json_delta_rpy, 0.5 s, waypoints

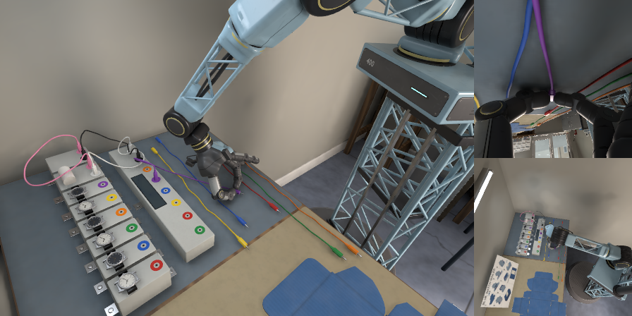R 577 69 8, -54 22 -81, -56 -81 15, 5, tips 0 -17 157, 30 124 158, 0 11 160, -30 123 159. Base. Camera 756 662 612, -22 -76 -61, -97 21 9

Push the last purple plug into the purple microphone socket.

{"arm": {"position": {"x": 4.3, "y": -0.3, "z": 49.1}, "rotation": {"roll": -3.4, "pitch": 1.3, "yaw": 3.0}, "grip": 0.00, "thumb": {"thumb_x": 0.0, "thumb_y": 13.9, "thumb_z": -7.2}, "index": {"index_x": 0.0, "index_y": -14.3, "index_z": 11.2}, "middle": {"middle_x": 0.0, "middle_y": -20.8, "middle_z": -12.2}, "ring": {"ring_x": 0.0, "ring_y": -15.2, "ring_z": 10.6}}, "base": {"forward": -0.2, "left": 0.0, "turn_left": 0.0}}
